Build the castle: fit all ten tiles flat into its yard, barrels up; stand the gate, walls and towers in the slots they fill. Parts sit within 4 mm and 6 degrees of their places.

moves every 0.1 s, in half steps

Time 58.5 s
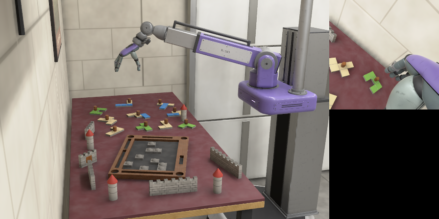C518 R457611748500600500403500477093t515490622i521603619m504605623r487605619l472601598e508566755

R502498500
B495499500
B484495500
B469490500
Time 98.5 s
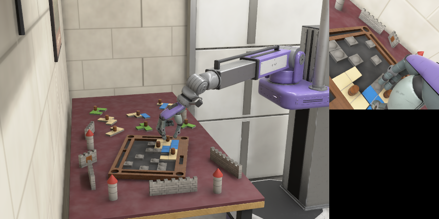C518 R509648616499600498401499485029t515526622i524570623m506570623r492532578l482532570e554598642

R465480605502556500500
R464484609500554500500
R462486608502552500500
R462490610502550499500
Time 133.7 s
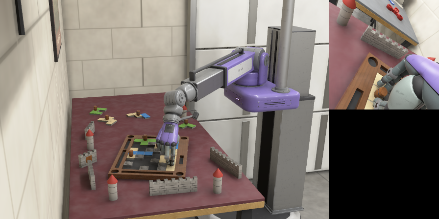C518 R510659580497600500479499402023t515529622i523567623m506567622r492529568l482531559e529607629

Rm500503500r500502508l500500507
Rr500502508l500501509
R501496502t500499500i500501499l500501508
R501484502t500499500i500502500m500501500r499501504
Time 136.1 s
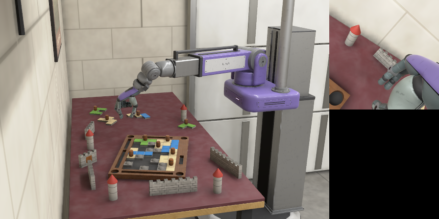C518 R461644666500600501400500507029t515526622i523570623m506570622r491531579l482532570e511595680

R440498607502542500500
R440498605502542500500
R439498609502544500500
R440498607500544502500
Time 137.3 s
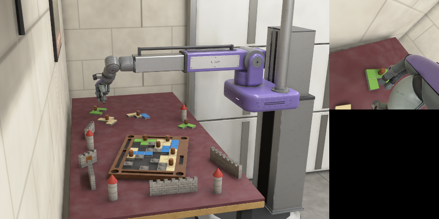C518 R424646730501600500449500586029t515526622i523570623m506570622r491531579l482532570e468596712

R443508602502556500500
R453510585500552500500
R461512569500548500500
R473514551502534500500
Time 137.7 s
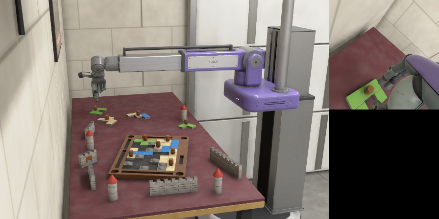C518 R414649746501600499482501598029t515526622i523570623m506570622r491531579l482532570e449598723

R482516535502522500500
R491510520
hold
hold
R502498500
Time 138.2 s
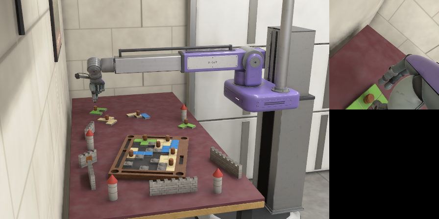C518 R412651750500600500489500599029t515526622i523570623m506570622r491531579l482532570e444600726

hold
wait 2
R502498499
hold
hold
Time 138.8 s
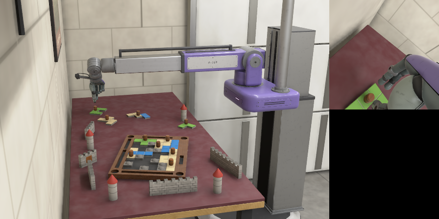C518 R413651749500600500489500599029t515526622i523570623m506570622r491531579l482532570e444600725

hold
R501520502
R501542502
R501548502
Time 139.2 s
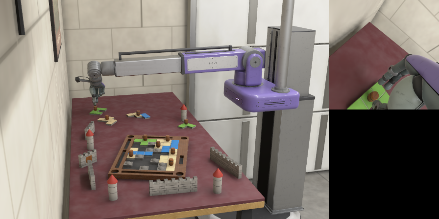C518 R412656749500600500489500599029t515526622i523570623m506570622r491531579l482532570e444604725

R502540500t500501500i500498500m500499500
R502528500t500505500i500495500m500496500
R502518500
R502508500i500495500m500496500
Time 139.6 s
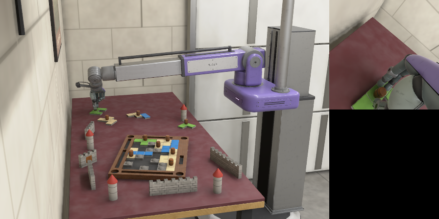C518 R412662749500600500489500599021t515530622i523566623m506567622r491531579l482532570e444610725

R502502500t500504500i500495499m500496500
Ri500495499m500496500
Rt500504500i500495499m500496500
R501498502t500504500i500498500m500496500
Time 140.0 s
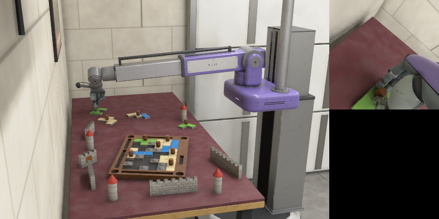C518 R413662749500600500489500599014t515533622i523561622m506562622r491531579l482532570e444610725

Rt500499500i500504500m500496500
Ri500504501m500496501
Rt500504499i499500500m500499500
Rt501512496i499495499m500497498r501499497l501500498
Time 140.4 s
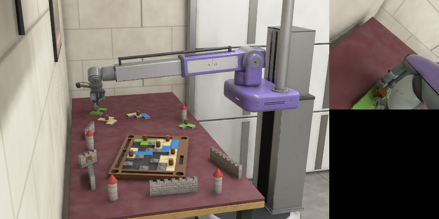C518 R412662749500600500489500599014t515533622i523563623m506560623r491531579l482532570e444610725

R502492500r501499496l501499496
R502482500t501510497i500496499m500496498l502499496
R502470500t501510497i500494499m499494498r500499496l502499496
R502460500t501512496i499493499m499493497r500499496l501499496
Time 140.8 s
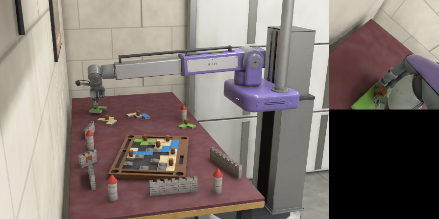C518 R413658749500600500489500599010t515536621i524562623m506560623r492530574l484531565e444608725

R502462500t501512495i499492498m499492496r500499496l501499496
Rt501513495i499492498m500492497r500499496l501499496
Rm500493497r500499496
R501498502r500499496l500500498
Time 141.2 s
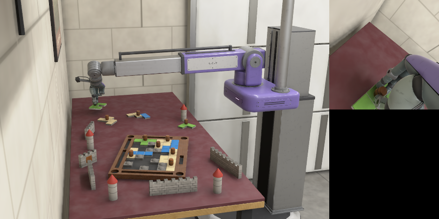C518 R413655749500600500489500599009t515536621i524561623m506559622r492528570l484529560e444604725

Rr500499496
hold
Rr500500496l500501499
B501504500
B501517500
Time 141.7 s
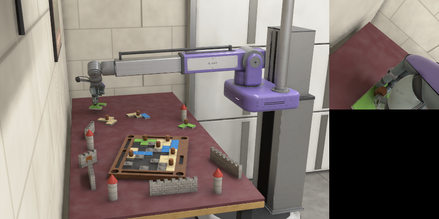C518 R413655749500600500489500599009t515536621i524561623m506559622r492528567l484530558e444604725

Rr500500497l500501499 B501531500
B502538500
B502533500
B501520500
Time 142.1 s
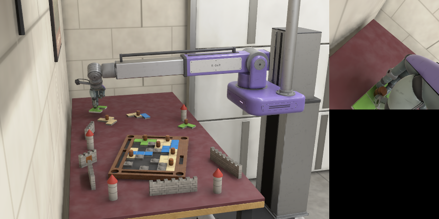C518 R415655734500600500489500599009t515536621i524561623m506559622r492528565l483531556e447604711

hold
hold
Ri498492498r500501498
hold
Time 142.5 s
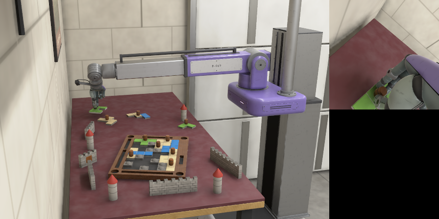C518 R415655734500600500489500599009t515536621i524561623m506559622r492528565l483531556e447604710

hold
hold
R502496500
R503490497500498500500
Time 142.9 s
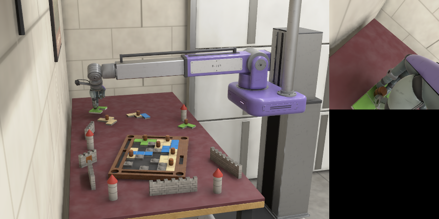C518 R415654733500600500489500599009t515536621i523561623m506559622r493529564l483531556e447603710

R507484489500494500500
R510480482500484500500
R515478473498472500500
R520478458498458500500
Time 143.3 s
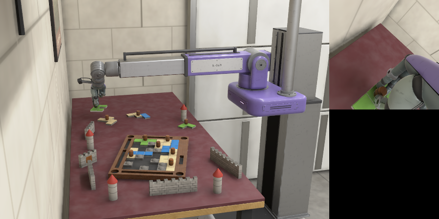C518 R418651729501600500474500597009t515536621i523561623m506559622r493529564l483531556e452601707

R526478442498448500500
R531478429499442498500t501514495i499491498r499500499
R535478422499440498500t501516494i499490498m500492497
R537480414499440498500t501518493i498489497m500491496
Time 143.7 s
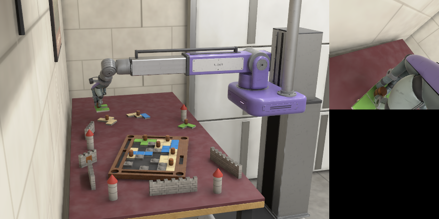C518 R423647716503600500442501582009t515536622i524560622m506559622r492529564l483531556e465597701

R540480411496442499500t502520492
R541482405496442499500m499491496
R543482403499442498500
R545484398499442498500
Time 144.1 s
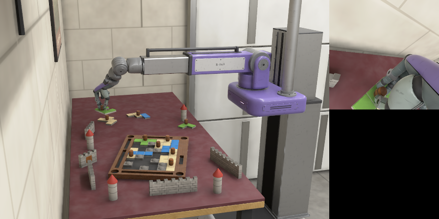C518 R432644694504600501412503547009t515536622i523561623m506559622r492529564l483531556e479594692

R545486396499442498500
R545488396499442498500
R545488396499442498500
R545488396499442498500
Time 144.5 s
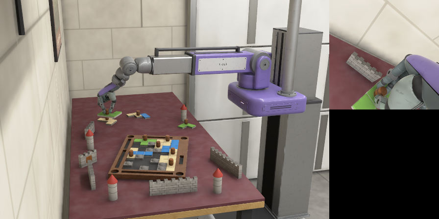C518 R441642672505600503400505508009t515536622i523561623m506559622r492529564l483531556e489591683

R546490394499444496500
R546490394499444496500
R546492394499444498500
R545494396499444498500
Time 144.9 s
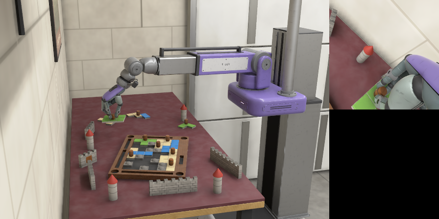C518 R450640651505600506405506469009t515536622i523561623m506559622r492529564l483531556e495590673

R548494394500442498500
R545496396500442498500
R545498396500442498500
R546500394501442496500
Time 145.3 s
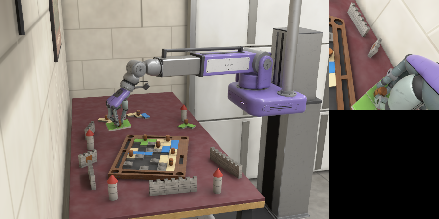C518 R458640632502600509422508438009t515536622i523561623m506559622r492529564l483531556e497589661

R547500396501440496500
R544502400500440498500
R544504401500440498500
R543506405500442498500
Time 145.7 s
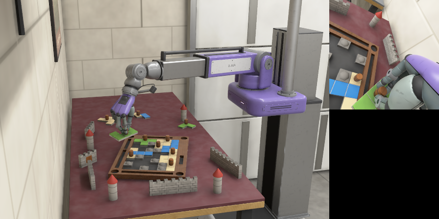C518 R468641609498599512458510410009t515536622i523561623m506559622r492529564l483531556e497589646

R540508411500442498500
R539512415500440498500
R535516422500440498500
R531518431500442498500t501518493i499488497
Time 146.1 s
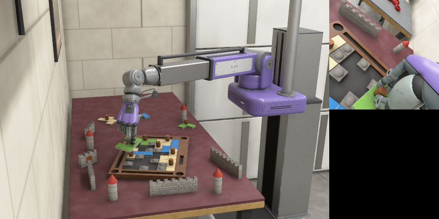C518 R474643593494599512494512401009t515536622i523561623m506559622r492529564l483531556e495591631

R526522444500446500500
R520530458500460500500
R515536471500474500500t502519492i498490497
R508534485
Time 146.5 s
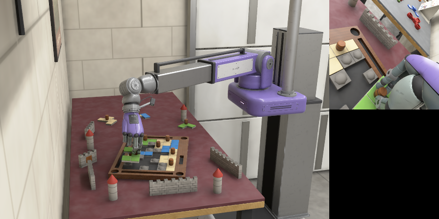C518 R478651583490599510524512404008t514535622i524559622m506558622r492529564l483531556e492596621

R503526497500496500500
R501512502t504520492
R501502502
hold
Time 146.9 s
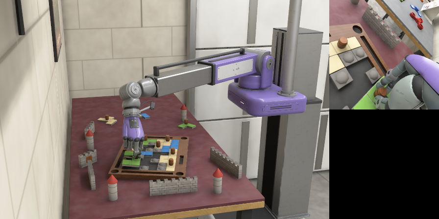C518 R478654583490599510524512404008t514535622i524559622m506558622r492529564l483531556e492600621

hold
R502498500502508500500
R504498501503516503500
R504500501503512503500
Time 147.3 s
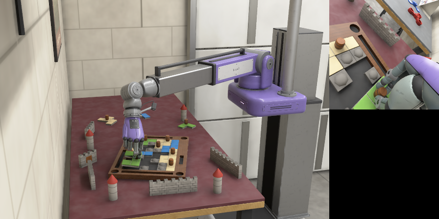C518 R478654583490599512519514403008t514535622i524559622m506558622r492529564l483531556e493600620

R502502500
R500506502
R501504502
R504502499
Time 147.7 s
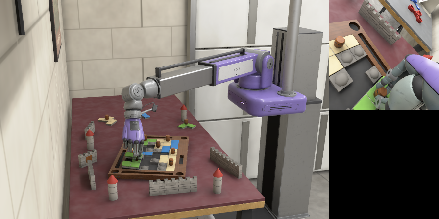C518 R479655583490599513517515403008t514535622i524559622m506558622r492529564l483531556e494601620

R505498495
R505498497
R502498500497500497500
R500502502493500494500
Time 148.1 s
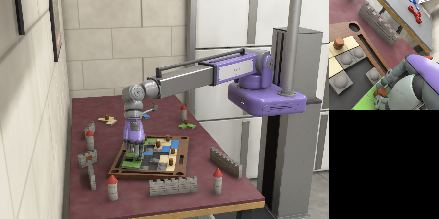C518 R479656582491599512518513402008t514535622i524559622m506558622r492529564l483531556e494601619

R497506505490500491500
R497510505488500491500
R499510506488500491500
R499510506489502493500t505521491
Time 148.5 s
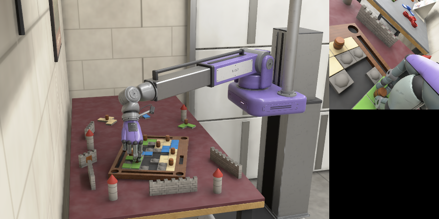C518 R478658583497600504518505402008t514535622i524559622m506557622r492529564l483531556e491604623

R499508504493500494500
R501506504497500497500
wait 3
Rt502511496i499495499m500496498
R501496502t499500500i500499500m500501500r500500499
Rt500499500i500501500r500500499
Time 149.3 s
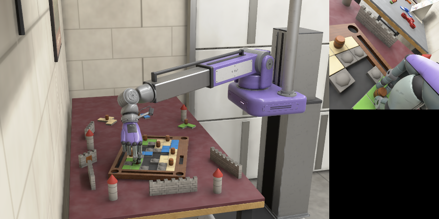C518 R478659583499600502518502402011t514534622i524560622m506559622r492529564l483531556e490607625

Rr499500500
Rt501500500i500501500m500501500r499500500
Rt501499500i500501500m500501500r500500499
Rt501495500i500505501m500505500r500500501l500500501
Rt500492499i500511501m500510500r500501505l500500502
Rt500494499i500507500r500501506l500500505
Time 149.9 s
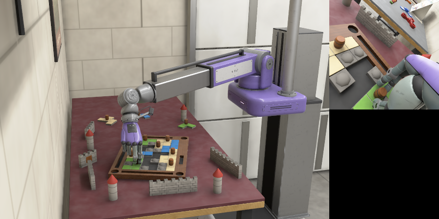C518 R478659583499600502518502402024t515528622i524568624m506566622r492529567l483531558e490607625

Rt500498500i500503500m500504501l500500507
Rr500502508l500500510
R501494502t500499500i500501499m500501500r499502507l500501509
R501484502t500499500i500501500r499502506
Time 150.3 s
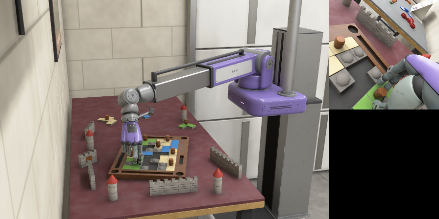C518 R478659583499600502518502402028t515526622i524569623m506569623r491531576l482531568e490606625

R501470504498502500500
R501458515498508500500r500500501l500501502
R499454529500518500500
R498462551500536500500
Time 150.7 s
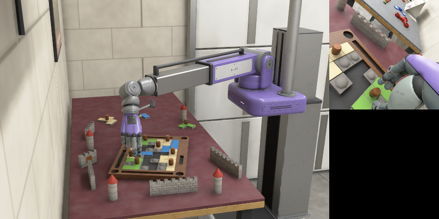C518 R478651586499600502509502400029t515526622i524570623m506570623r491532579l482532570e491601628

R498474569500550500500
R498480588500558500500l500500501
R497482600500560500500
R496484610500560500500
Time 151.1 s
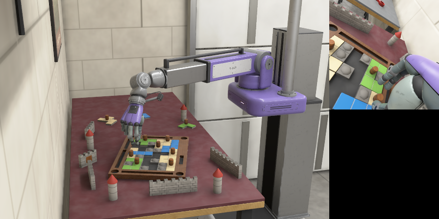C518 R477648601500600502474502403029t515525622i524570623m506570623r491532579l482532570e501597644

R495486616500560502500
R495488616500558502500
R495490616502556500500
R495492618502554500500
